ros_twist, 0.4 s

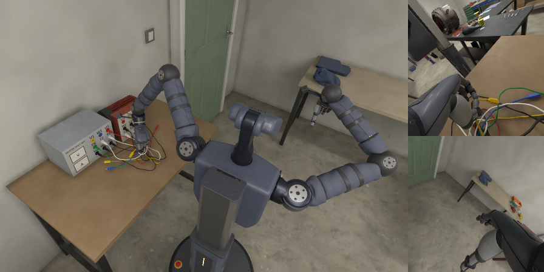R 506 -186 397, 0 0 -100, 100 0 0, 96, tips 15 -12 123, 21 106 124, 4 106 125, -13 107 122, -28 104 102. L 91 567 111, -17 11 -98, 54 84 0, 0, tips 17 -39 106, 19 -51 108, 7 -45 63, -10 -43 56, -22 -42 51. Base. Camera -583 -149 1107, 66 32 -68, 49 -87 7

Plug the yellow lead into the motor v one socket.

right_twist: {linear: {x: 0.000, y: 0.000, z: 0.000}, angular: {x: 0.00, y: 0.00, z: 0.00}}
right_gripper: {position: 0.096}
right_thumb: {thumb_x: 0.000, thumb_y: 0.000, thumb_z: 0.000}
right_index: {index_x: 0.000, index_y: 0.000, index_z: 0.000}
right_middle: {middle_x: 0.000, middle_y: 0.000, middle_z: 0.000}
right_ring: {ring_x: 0.000, ring_y: 0.000, ring_z: 0.000}
right_little: {little_x: 0.000, little_y: 0.000, little_z: 0.000}
left_twist: {linear: {x: -0.076, y: -0.054, z: -0.062}, angular: {x: 0.00, y: 0.00, z: 0.00}}
left_gripper: {position: 0.000}
left_thumb: {thumb_x: 0.000, thumb_y: 0.000, thumb_z: 0.000}
left_index: {index_x: 0.000, index_y: 0.000, index_z: 0.000}
left_middle: {middle_x: 0.000, middle_y: 0.000, middle_z: 0.000}
left_ring: {ring_x: 0.000, ring_y: 0.000, ring_z: 0.000}
left_little: {little_x: 0.000, little_y: 0.000, little_z: 0.000}
cmd_vel: {linear: {x: 0.000, y: 0.000}, angular: {z: 0.000}}
